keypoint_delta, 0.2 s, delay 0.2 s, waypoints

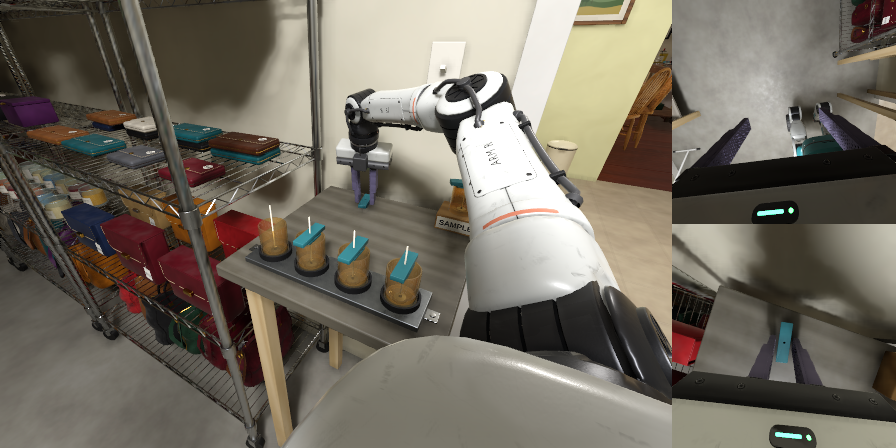R 80 367 744, 9 96 26, 94 0 -33, 30. L -378 58 -100, 0 100 0, 49 0 87, 128. Base. Head -61 31. Camera 387, 0 52 86, 100 0 0

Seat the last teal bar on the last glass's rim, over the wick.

R491477492531500489474499508 L500500501 B500500500
